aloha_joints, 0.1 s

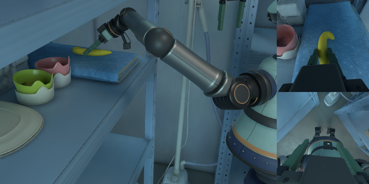R joints 159 -6 -109 57 -19 109 -116, 279 54 193, 0 0 -100, 0 -100 0, 80. L joints -26 132 28 82 83 -66 67, 558 526 81, 53 54 -66, 71 -70 0, 27. Torso joints 396. Camera -623 939 502, 79 -43 -44, -48 -88 1
[-0.459, 2.298, 0.489, 1.427, 1.455, -1.157, 1.166, 0.33, 2.779, -0.111, -1.897, 1.003, -0.325, 1.898, -2.018, 1.00, 0.396]

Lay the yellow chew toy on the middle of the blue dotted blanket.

[-0.661, 2.385, 0.561, 1.123, 1.543, -1.065, 1.011, 0.00, 2.778, -0.111, -1.897, 1.001, -0.325, 1.899, -2.018, 1.00, 0.396]
